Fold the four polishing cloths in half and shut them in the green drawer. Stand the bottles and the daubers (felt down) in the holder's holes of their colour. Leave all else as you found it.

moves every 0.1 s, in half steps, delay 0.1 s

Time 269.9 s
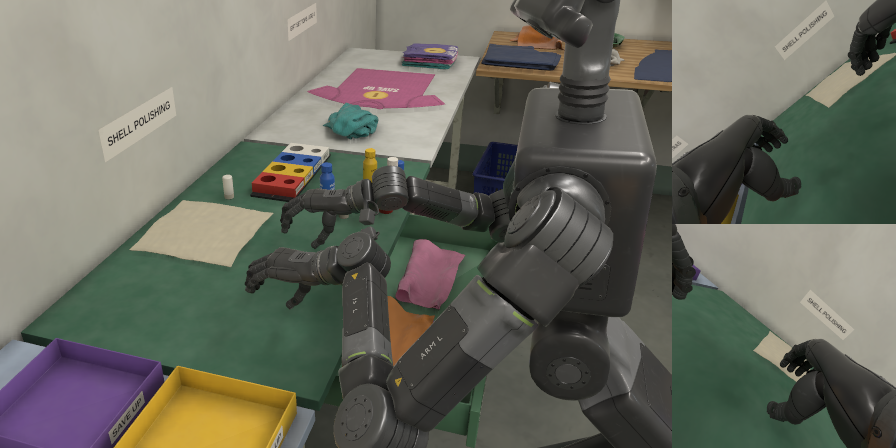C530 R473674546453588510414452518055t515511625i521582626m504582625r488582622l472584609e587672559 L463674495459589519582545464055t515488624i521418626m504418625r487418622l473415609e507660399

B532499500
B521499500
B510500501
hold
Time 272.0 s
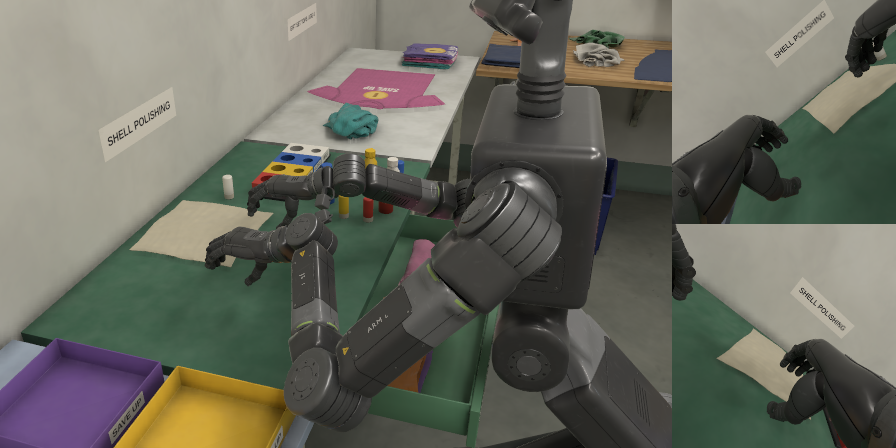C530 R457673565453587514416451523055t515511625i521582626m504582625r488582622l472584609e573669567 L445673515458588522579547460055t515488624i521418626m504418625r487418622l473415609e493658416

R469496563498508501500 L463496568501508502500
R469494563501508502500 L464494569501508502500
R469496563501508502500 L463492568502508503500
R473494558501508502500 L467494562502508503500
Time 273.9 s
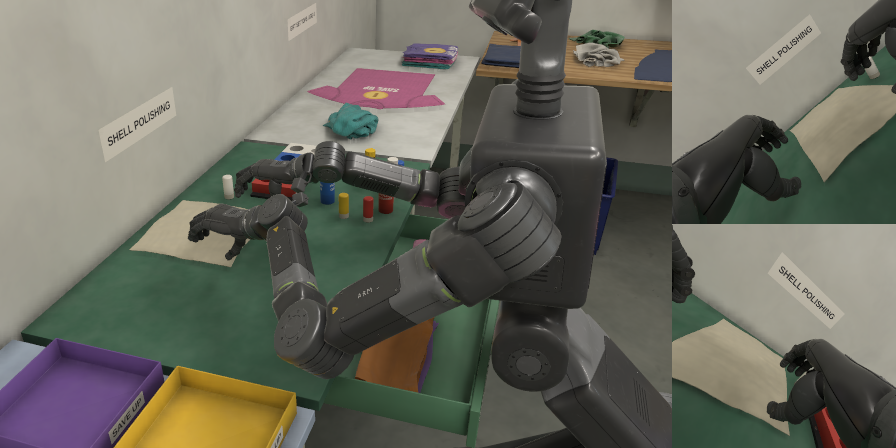C530 R448673583454587517419450530055t515511625i521582626m504582625r488582622l472584609e566664571 L434673535459587526574549454055t515488624i521418626m504418625r487418622l473415609e489653434

R488506521500504500500 L486506525500504500500
R485506526 L484506529501504502500
R483506528501504502500 L483508530500504503500
R483508528501504502500 L482508533501504502500
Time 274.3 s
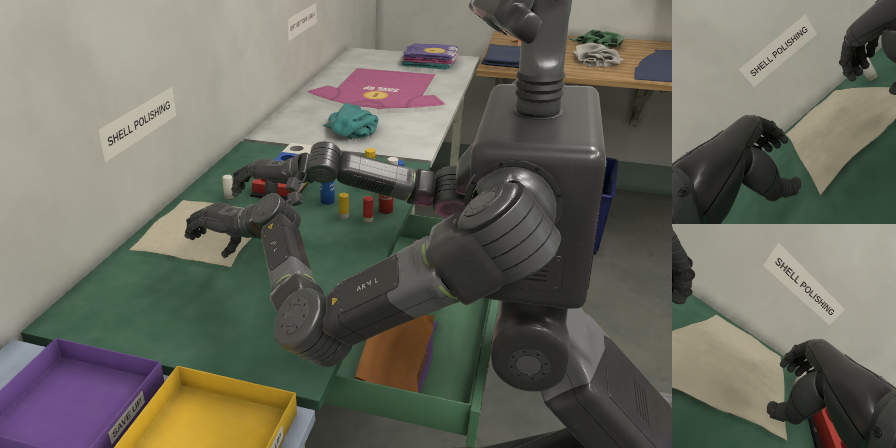C530 R445675589454587518419450532055t515511625i521582626m504582625r488582622l472584609e563663572 L431675541459587527573549453055t515488624i521418626m504418625r487418622l473415609e489651439

R483510528500504500500 L482508533501504502500e496480535
R483508528500506500500 L482508533501504502500e490472533
R483510528 L483510530500504500500e487466532
R484514522501504502500 L483514528500504500500e490466533
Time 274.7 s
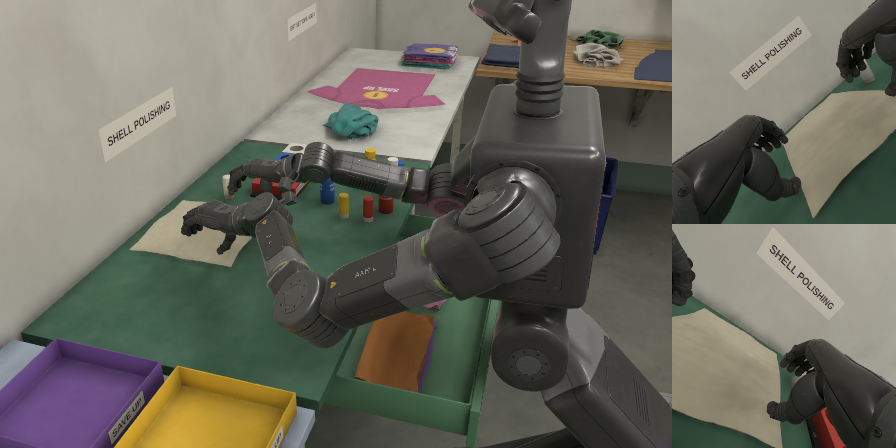C530 R441678594454587520420450535055t515511625i521582626m504582625r488582622l472584609e560663571 L427678548459587528571550451055t515488624i521418626m504418625r487418622l473415609e488646446

R487518520 L486518521e494470529
R491524512500502500500 L490524513501502502500e498480524
R495522506500502500500 L493524508e500488517
R497518500 L497520502e501494512
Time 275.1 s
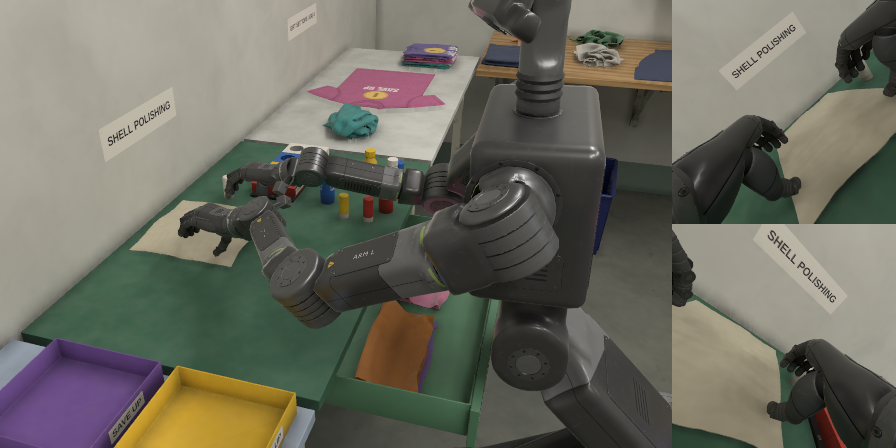C530 R439682598455587520421450536055t515511625i521582626m504582625r488582622l472584609e558662570 L425682551459587529570550450055t515488624i521418626m504418625r487418622l473415609e487641450

R499512498 L500514500e502496509
hold
Rt501501500 L500504497
Rt501500500
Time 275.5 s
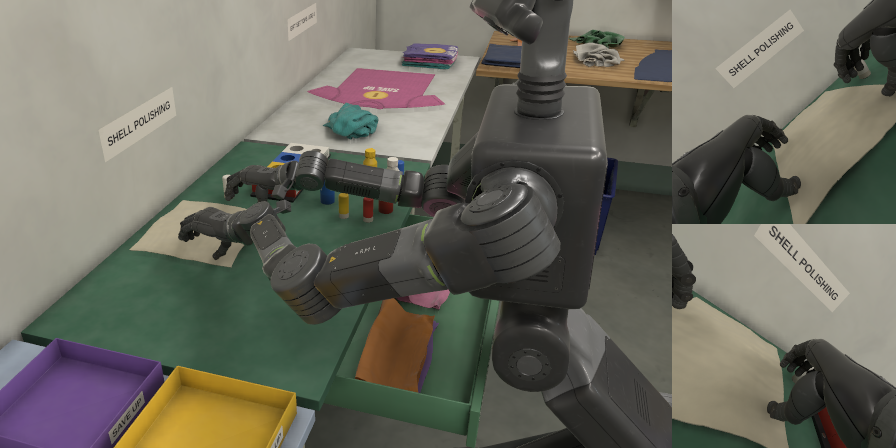C530 R439683598454587520421450536055t514512624i521582626m504582625r488582622l472584609e558663570 L425684552459587529570550450053t515487624i521418626m504418625r487418622l473415609e487641451

hold
Lt500502500
R503504498 L502502496
R510504493 L508502491t500502501e493500488
R518504484 L518502484t500503501e488498477
R528502477t502498500 L526500475e486502465
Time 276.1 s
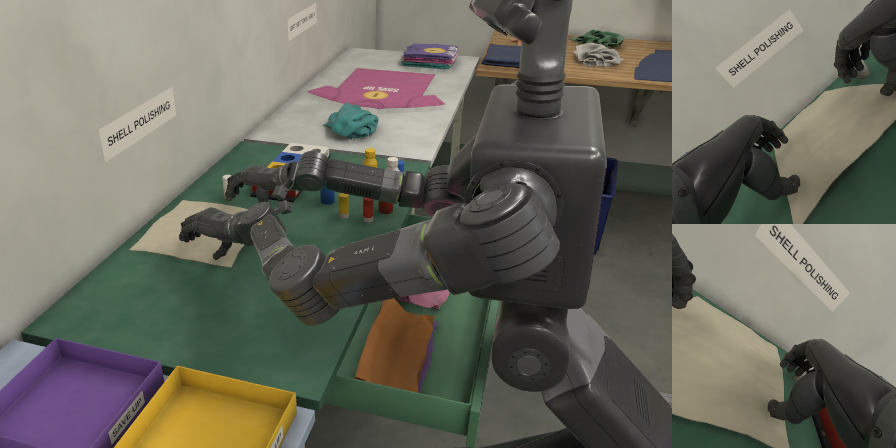C530 R440684597455587521421450536051t514516624i521582626m504582625r488582622l472584609e559664570 L426684551459587529570550450050t515483624i521418626m504418625r487418622l473415609e486641449

R537500470t502495500 L536500468t500507500e489510458
R542500466t502493500 L542500466t500508500
R544500465t501493500 L544500465t500509500
R544500465t500493500 L544502465t500509500
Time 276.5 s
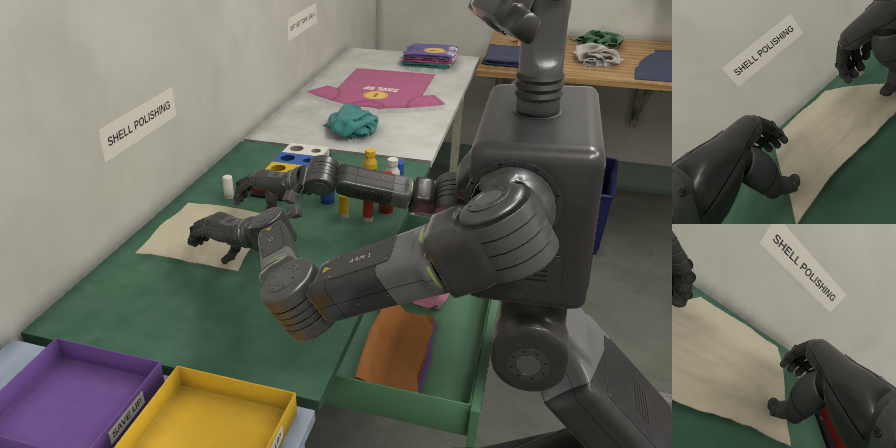C530 R447684591454586521421450536052t516515624i521582626m504582625r488582622l472584609e566667568 L433684545459586529570550450052t515485625i521418626m504418625r487418622l473415609e484643441

R544500465t500493500 L545502464t500509500
R544502465t500492500e542512493 L545502464t500510500
R545502464 L544502462
R545502464t500492501 L544502462t499510500
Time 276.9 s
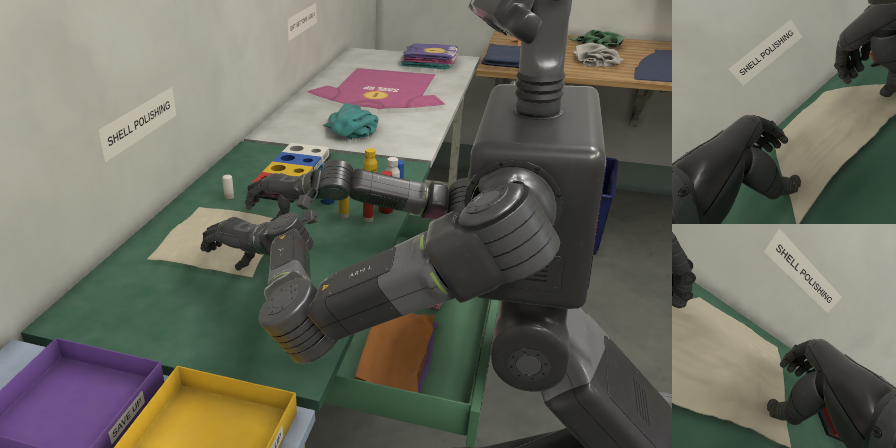C530 R455684585454586521421450536053t516514624i521582626m504582625r488582622l472584609e574669566 L441684539459586529570551450053t516486625i521418626m504418625r487418622l473415609e484646433

R545502464t500492501 L544504462t499510500e501512462
R544502462t500491501 L545504464
R544502462t500491500 L545504464t499511499
R545504464t500490500 L545504464e515524464
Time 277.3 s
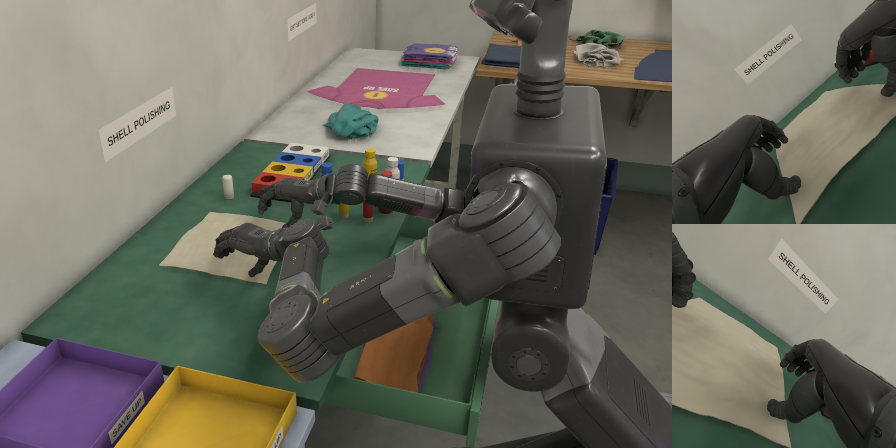C530 R463683579454586521421450536053t515514625i521582626m504582625r488582622l472584609e581672563 L449684533459586529570551450053t515487624i521418626m504418625r487418622l473415609e485649426

R544504465 L542504463t499511499
R540504467 L539502466t499511500
R536504471t500489499 L534502469t499511500
R528504477 L528504477t499511500
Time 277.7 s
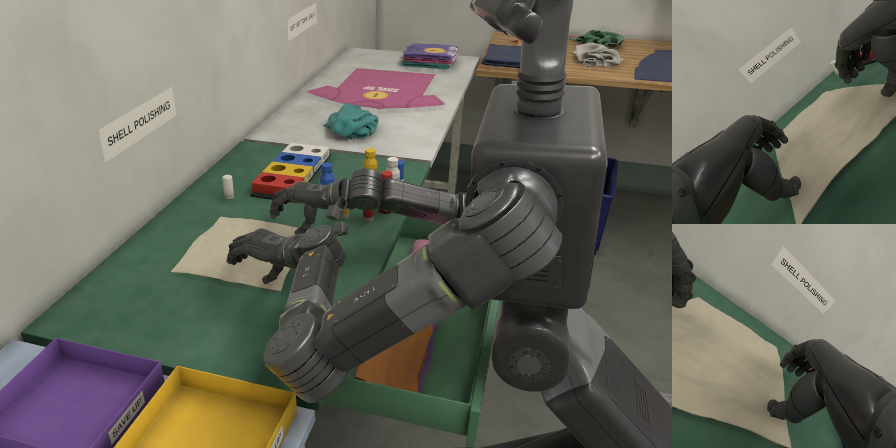C530 R470683573454586521421449536053t515513625i521582626m504582625r488582622l472584609e588673560 L456683527459586530570551450055t515489624i521418626m504418625r487418622l473415609e487652421

R518504484 L520504483
R510504490
Rt501490500
hold
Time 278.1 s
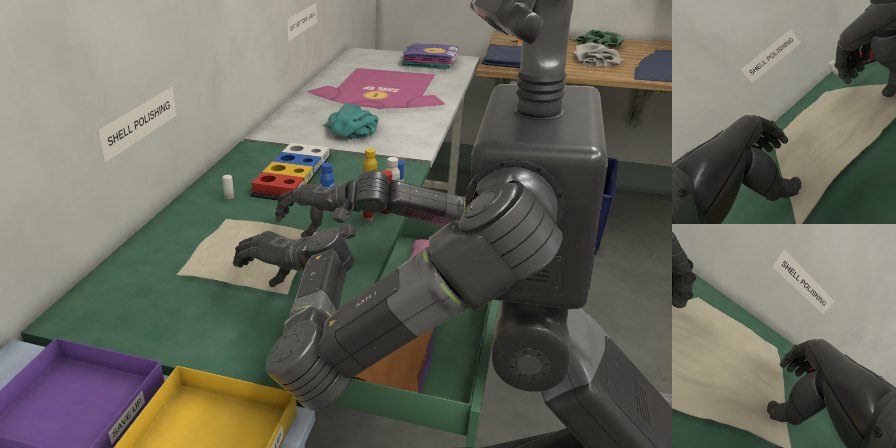C530 R472683571454586521421450536055t515512624i521582626m504582625r488582622l472584609e590674559 L458683525459586529570551450055t515488624i521418626m504418625r487418622l473415609e488653419

hold
B496500500
B486500500
Rt501489500 B472500500
Rt501487500 B458500500
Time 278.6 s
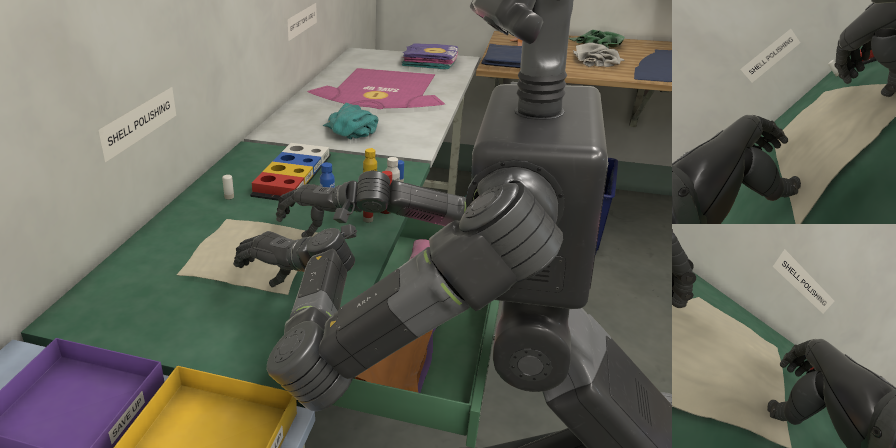C530 R474684571454587521421450536052t515514624i521582626m504582625r488582622l472584609e595674557 L460684524459587529570550450052t514486624i521418626m504418625r487418622l473415609e493653417

B447500501
Rt500486500 Lt501513500 B441500501
Rt499487500 L505504496t502512500 B441500501
B445500500
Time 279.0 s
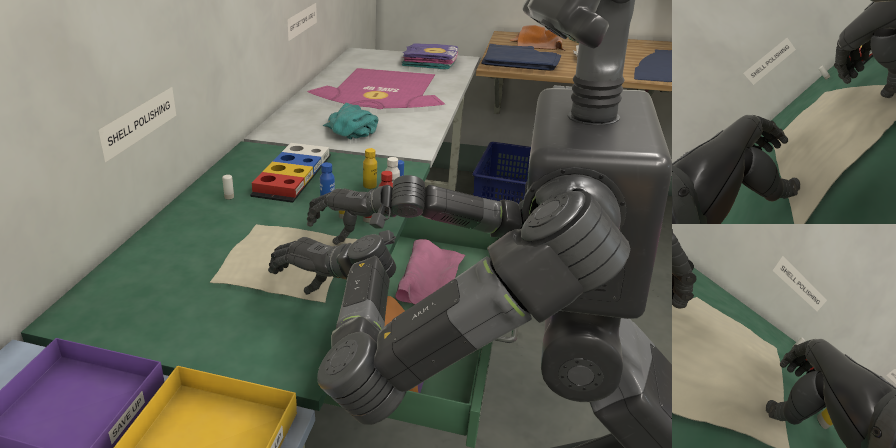C530 R497683563454586521421449536056t517510625i521582626m504582625r488582622l472584609e617674550 L483683517459586529570551450057t513490624i521418626m504418625r487418622l473415609e515653410

Rt498490499 B453500500
Rt498490499 Lt503509500 B466500500
Rt498491499 B481500500
Rt498492500
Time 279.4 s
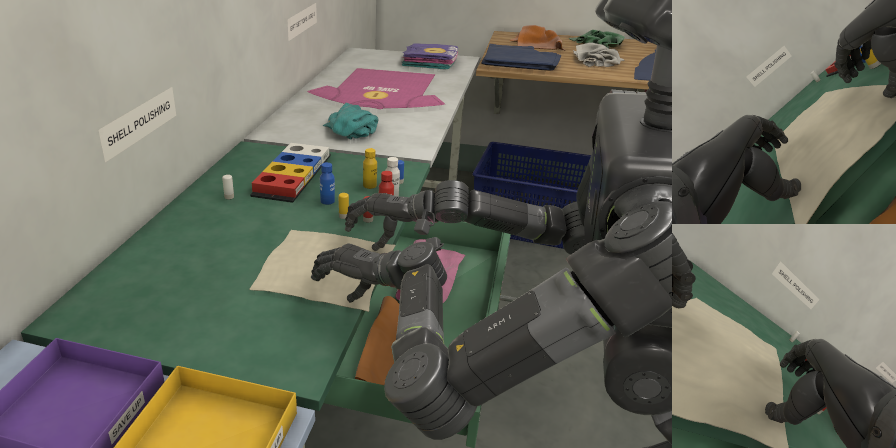C530 R514683557454586521422449536058t516509624i521582626m504582625r488582622l472584609e631674545 L500683511458586529570551450057t514490625i521418626m504418625r487418622l473415609e530653405

Rt498493500 Lt502507500
Rt498494500
Rt499497500 Lt502504500
Rt499499500 L500510500500500500500t502503500
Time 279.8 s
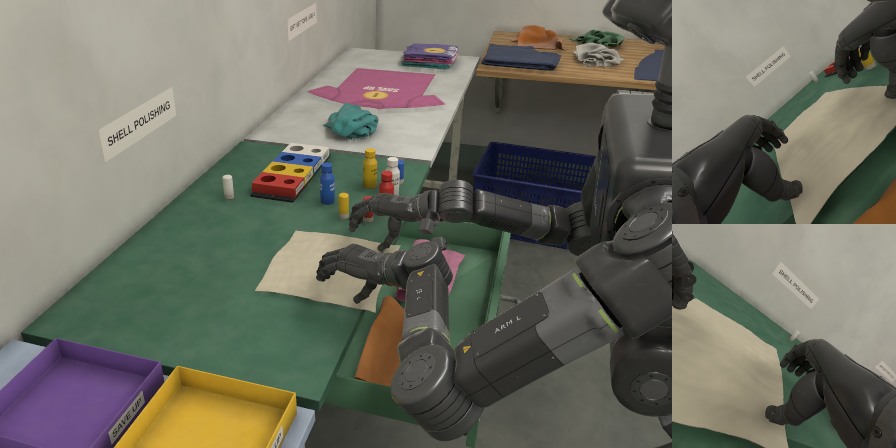C530 R514683557454587520421450536061t514506625i521582626m504582625r488582622l472584609e631674546 L500683511459587529571550450059t515493625i521418626m504418625r487418622l473415609e530652405

Rt499500500 Lt502502500
Lt502502500
Rt500501500 L497508500t502501500
hold
Rt500502499 Lt502500500
hold
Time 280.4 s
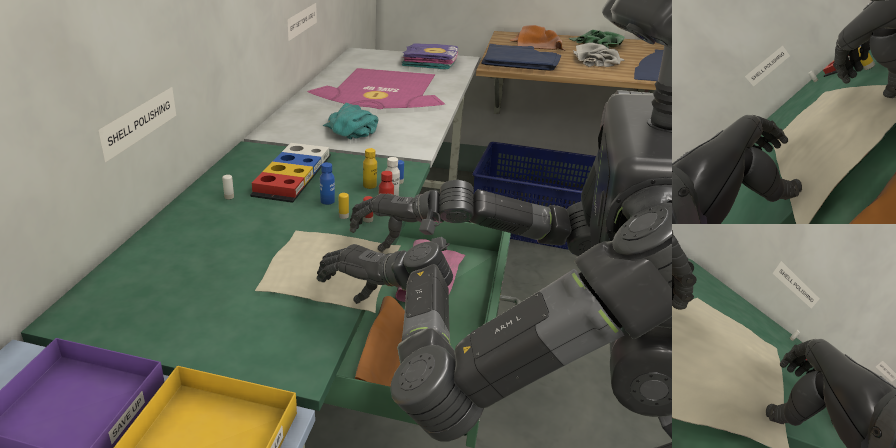C530 R514683557455587520421450536058t515508624i521582626m504582625r488582622l472584609e631674546 L501683511460587529571550449058t515491624i521418626m504418625r487418622l473415609e530652405

R498500501500500500500t500503500 L498500501500500500500t503500500
R502500499 L500502500t503499500
R504500499t500503500 L502502499
R509502496t500502500 L508502497t502498500
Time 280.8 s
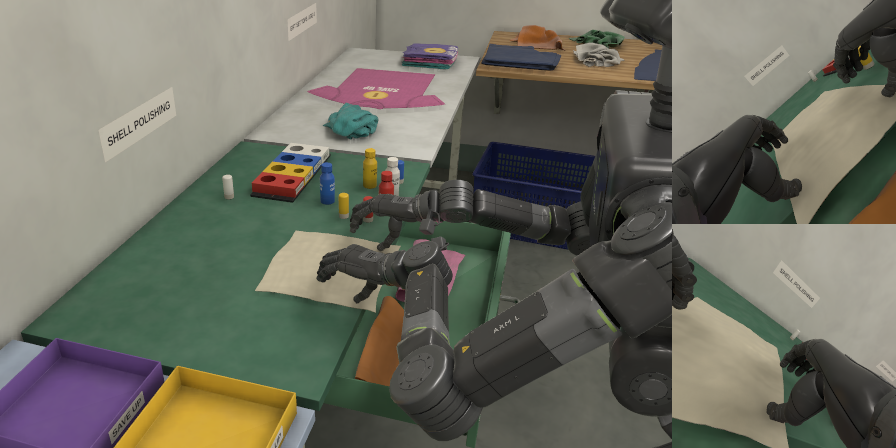C530 R515683557455587520421451536055t515511624i521582626m504582625r488582622l472584609e632674546 L501683511460587529571549449057t515490624i521418626m504418625r487418622l473415609e530653405

R514500495 L509502496
R514498495 L510500497t502499500
R509498496 L508500497
R505498496t500499501
